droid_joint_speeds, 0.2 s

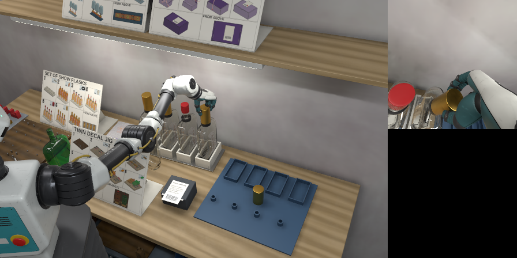R joints 65 25 32 -8 -66 31, 636 -562 298, 0 0 -100, 65 -76 0, 37, tips 14 20 124, 25 72 125, 7 73 125, -10 43 56, -22 42 51. Torso joints 450. Base. Camera -698 -555 1328, 76 3 -65, -3 -100 -8

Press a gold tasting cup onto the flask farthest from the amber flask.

[0.01, 0.00, -0.05, -0.01, 0.04, 0.01, 0.64, -0.014, -0.151, 0.048, 0.012, 0.076, 0.018, 0.004, 0.076, 0.024, 0.000, 0.000, 0.000, 0.000, 0.000, 0.000, 0.000, 0.000, 0.000, 0.00]
